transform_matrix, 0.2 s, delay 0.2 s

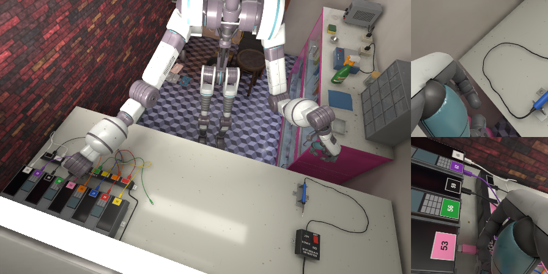R 740 -734 57, 10 -4 -99, -57 -82 -3, 0, tips 21 49 134, 28 65 136, 9 56 78. L 621 483 201, 0 1 -100, -50 -87 -1, 3, tips 24 -41 133, 27 -75 135, 9 -55 93. Base. Camera 1072 -109 1102, -50 2 -86, -4 100 5
right matrix: 0.815 -0.570 0.103 0.740 -0.570 -0.821 -0.037 -0.734 0.106 -0.029 -0.994 0.057; gripper: 0.000; thumb: 0.021 0.049 0.134; index: 0.028 0.065 0.136; middle: 0.009 0.056 0.078
left matrix: 0.867 -0.499 -0.001 0.621 -0.499 -0.867 0.010 0.483 -0.005 -0.008 -1.000 0.201; gripper: 0.003; thumb: 0.024 -0.041 0.133; index: 0.027 -0.075 0.135; middle: 0.009 -0.055 0.093
base: 0.000 0.000 0.000

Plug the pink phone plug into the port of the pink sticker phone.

right matrix: 0.823 -0.549 0.144 0.740 -0.545 -0.835 -0.071 -0.733 0.159 -0.020 -0.987 0.057; thumb: 0.025 0.056 0.130; index: 0.029 0.058 0.132
left matrix: 0.867 -0.499 -0.001 0.621 -0.499 -0.867 0.010 0.483 -0.006 -0.008 -1.000 0.201; thumb: 0.024 -0.042 0.134; index: 0.027 -0.075 0.136; middle: 0.009 -0.055 0.094
